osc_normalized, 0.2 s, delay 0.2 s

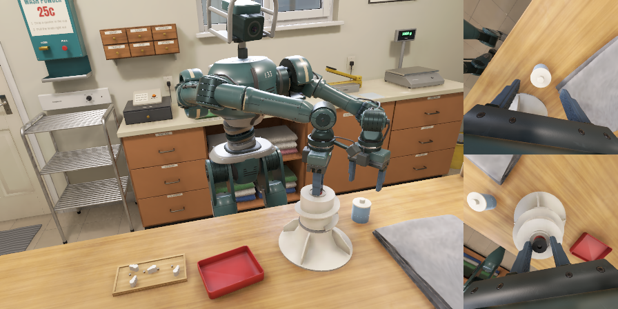R 535 18 1050, -1 -1 -100, 72 -69 0, 36. L 482 230 983, 0 0 -100, 93 37 0, 80. Base. Camera 1155 -410 1508, -87 26 -43, 32 95 -7

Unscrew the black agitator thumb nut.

[0.000, -0.003, 0.000, -0.005, -0.011, -0.708, 0.34, 0.000, 0.000, 0.000, 0.000, 0.000, 0.000, -0.46, 0.000, 0.000, 0.000]
